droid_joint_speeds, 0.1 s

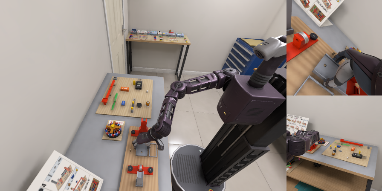R joints 78 -8 -99 66 46 -72 85, 553 160 892, -2 0 -100, 100 1 -2, 59, tips 13 4 105, 20 75 105, 5 75 105, -9 36 47, -18 35 43. Torso joints 683. Base. Camera 552 528 1614, 2 -75 -66, -100 -7 4

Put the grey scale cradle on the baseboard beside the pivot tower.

[0.00, 0.00, 0.00, 0.00, 0.00, 0.00, 0.00, 0.33, 0.005, -0.141, 0.002, 0.010, 0.090, 0.012, 0.001, 0.069, 0.009, 0.000, 0.000, 0.000, 0.000, 0.000, 0.000, 0.000, 0.000, 0.000, 0.00]
